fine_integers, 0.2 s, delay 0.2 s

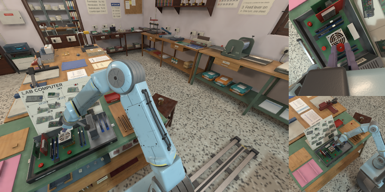R 555 310 148, 30 53 -79, 93 -34 12, 18. Base. Camera 13 140 667, 67 -41 -62, -52 -85 0
55481,30959,14787,-22143,-16209,-8511,1832,0,0,0

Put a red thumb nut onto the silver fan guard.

53813,35972,11770,-21141,-13931,-9381,0,-1,4,0
